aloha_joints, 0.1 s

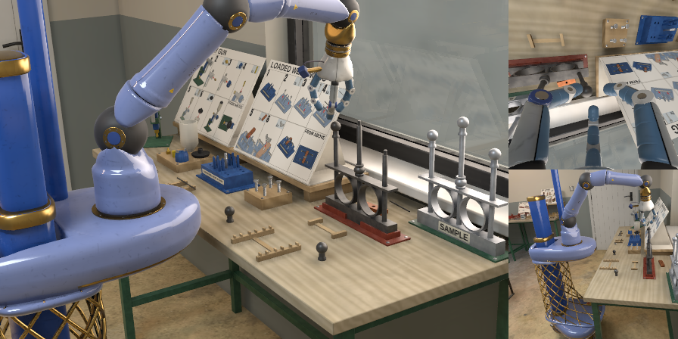R joints 34 40 47 74 -13 73 -51, 595 13 275, 2 28 -96, 50 83 26, 37, tips 0 -27 146, 23 13 146, -23 14 146. Torso joints 526. Base. Camera -398 -1481 710, 44 84 -31, 88 -47 -5
[0.598, 0.698, 0.829, 1.300, -0.220, 1.280, -0.896, 0.26, 0.000, -0.027, 0.146, 0.023, 0.013, 0.146, -0.023, 0.014, 0.146, 0.526, 0.000, 0.000, 0.000]

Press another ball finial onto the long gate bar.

[0.644, 0.599, 0.861, 1.382, -0.185, 1.288, -0.903, 0.28, 0.000, -0.027, 0.146, 0.023, 0.013, 0.146, -0.024, 0.014, 0.146, 0.527, 0.000, 0.000, 0.000]
